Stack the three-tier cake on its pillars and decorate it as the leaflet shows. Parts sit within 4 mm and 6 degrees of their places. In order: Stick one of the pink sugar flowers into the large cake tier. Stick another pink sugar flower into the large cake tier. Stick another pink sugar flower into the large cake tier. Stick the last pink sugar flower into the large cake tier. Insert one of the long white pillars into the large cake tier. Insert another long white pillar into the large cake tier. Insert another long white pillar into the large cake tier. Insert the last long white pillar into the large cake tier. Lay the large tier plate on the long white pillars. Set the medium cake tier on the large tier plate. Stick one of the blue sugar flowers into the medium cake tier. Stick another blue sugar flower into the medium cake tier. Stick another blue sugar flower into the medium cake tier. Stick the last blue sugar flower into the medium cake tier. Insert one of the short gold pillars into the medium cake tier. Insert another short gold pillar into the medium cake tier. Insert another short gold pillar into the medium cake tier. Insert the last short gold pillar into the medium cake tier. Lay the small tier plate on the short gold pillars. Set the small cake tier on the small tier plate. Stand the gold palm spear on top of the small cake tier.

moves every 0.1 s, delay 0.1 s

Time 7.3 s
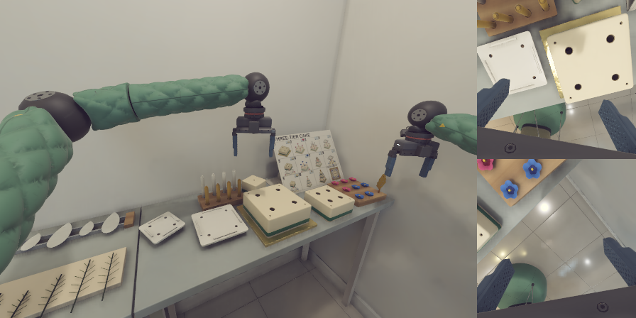C520 R652570397500600499600500493110e683555282 L513550395500600500600500493110e395511350 E504520

R497497501
hold
hold
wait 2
R499497498
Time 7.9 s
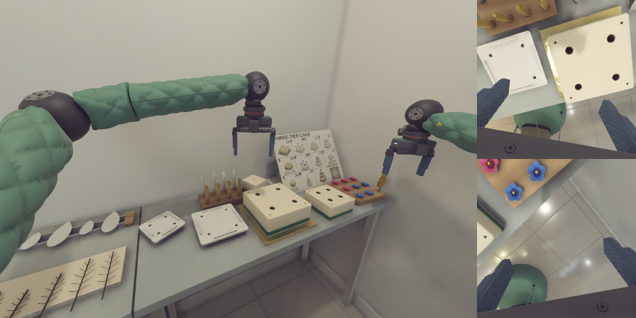C520 R651570398500600500600500493110e683555282 L513549395500600500600500493110e395510350 E504520

R498496497
hold
hold
hold
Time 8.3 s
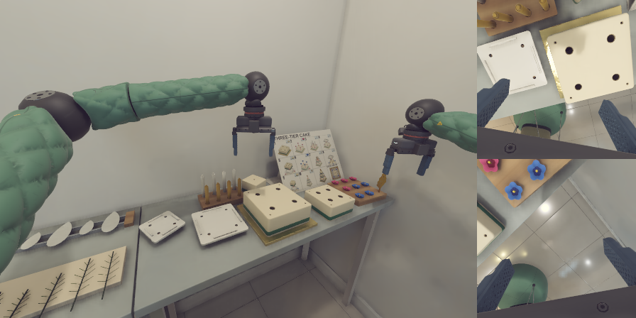C520 R651569397500600500600500493110e683555282 L513549395500600500600500493110e395510350 E504520

Re498498504
Re498492503
R499497499e498485502
Re498485501
Re498484501
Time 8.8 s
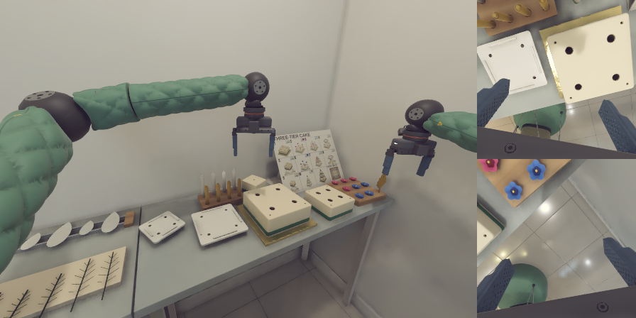C520 R651569398500600500600500493110e683549280 L513549395500600500600500493110e395510350 E504520

Re498485501
Re497484503
Re497485502
Re497485501
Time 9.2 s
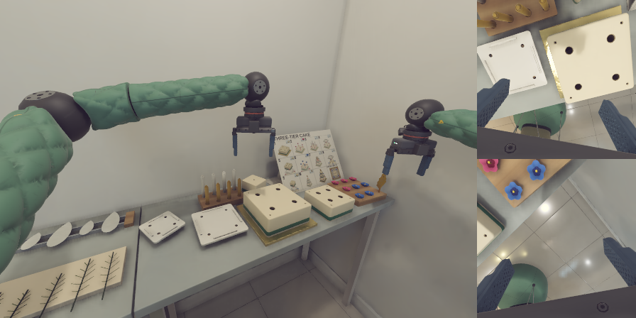C520 R651569398500600500600500493110e683543278 L513550395500600500600500493110e395511350 E504520

Re496485504
Re496485503
Re495483504
hold
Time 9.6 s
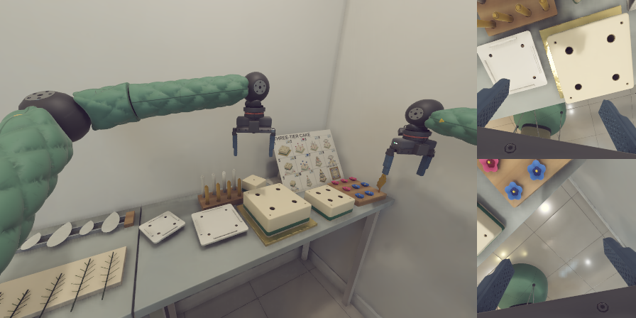C520 R651569398500600500600500493110e683536276 L513550395500600500600500493110e395511350 E504520

hold
hold
R499500501500500500460 L498499500500500500460
R494505508500500500460 L489499503500500500460
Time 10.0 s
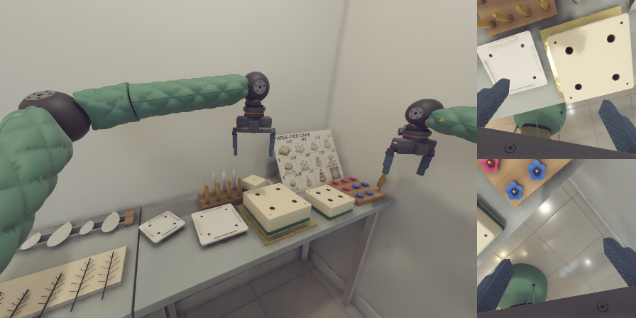C520 R651569398500600500600500493110e683535277 L513550395500600500600500493110e395511350 E504520

R488511517500500500460e489498523 L477499508500500500460
R481518528500500499460 L463499515500500500460
R477523537501500499463 L454500519500500499463e476510494
R476527540 L451500520e474510492
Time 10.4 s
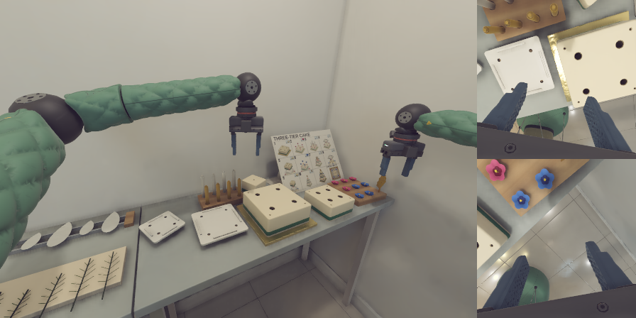C520 R647574405500600500600500493062e679534283 L504550399499600500600501493070e389512349 E504520

R476528540 L450500520501501500500e475511492
R477529540 L451500520e477513493
R477531540 L450502520e478513493
R479528535 L455505518e482512494
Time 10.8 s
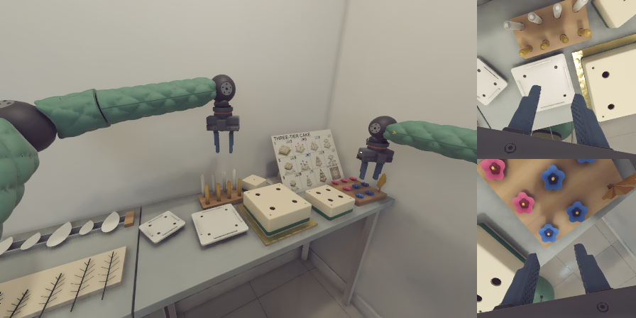C520 R637588424500600500600500493044e668537302 L482551408500600500600500492034e374517342 E504520

R482527529500499500500 L461506515
R488521518 L474508509
R494515509 L486509504
R497508503 L494506501
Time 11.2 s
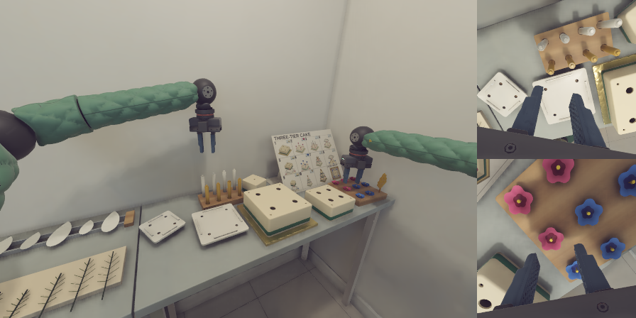C520 R631599434500600499600500493044e662540311 L469554414500600500600500492034e368520339 E504520

hold
hold
hold
hold
hold
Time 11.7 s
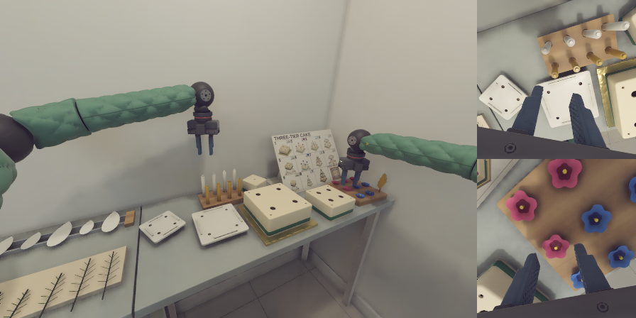C520 R630601435500600500600500493044e662541311 L468555414500600500600500492034e367521339 E504520

L499498498
hold
hold
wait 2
R499507499
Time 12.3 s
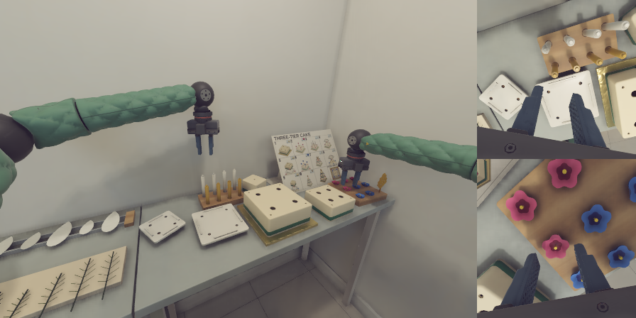C520 R630601435500600500600500493044e662541311 L468555414500600500600500492034e367521339 E504520

R499514500
R499516500
R498511499
R498506499
